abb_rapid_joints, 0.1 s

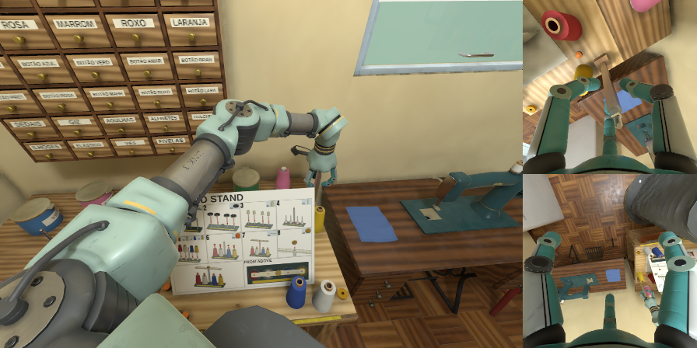R joints 155 56 -114 103 -110 149 76, 336 -339 1405, 0 0 -100, 0 100 0, 142, tips 0 -82 147, 71 41 147, -71 41 147. L joints 93 21 -110 56 -108 84 52, 671 207 1023, 13 4 -99, 75 65 13, 34, tips 0 25 146, 21 -12 146, -21 -12 147. Torso joints 490. Base. Camera 97 47 1535, 63 43 -65, 57 -82 0
T_ROB_R: MoveAbsJ [155.3,56.2,-114.2,102.6,-109.9,149.1,76.3], vmax, fine, tool0;
T_ROB_R: g_MoveTo 142.1;
T_ROB_R: Set_thumb [0.0,-81.8,146.7];
T_ROB_R: Set_index [70.7,40.8,146.7];
T_ROB_R: Set_middle [-70.7,40.8,146.7];
T_ROB_L: MoveAbsJ [92.5,21.3,-109.5,56.5,-108.1,83.7,51.8], vmax, fine, tool0;
T_ROB_L: g_MoveTo 33.6;
T_ROB_L: Set_thumb [0.0,24.9,146.4];
T_ROB_L: Set_index [21.5,-12.5,146.2];
T_ROB_L: Set_middle [-21.4,-12.2,146.5];
Set_torso [490.0];
Set_base [0.0,0.0,0.0];

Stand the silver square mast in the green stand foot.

T_ROB_R: Set_middle [-70.7,40.8,146.8];
T_ROB_L: MoveAbsJ [92.0,21.3,-109.5,56.4,-108.3,83.0,52.2], vmax, fine, tool0;
T_ROB_L: g_MoveTo 34.2;
T_ROB_L: Set_thumb [0.0,25.2,146.5];
T_ROB_L: Set_index [22.0,-12.8,146.1];
T_ROB_L: Set_middle [-21.5,-12.5,146.4];
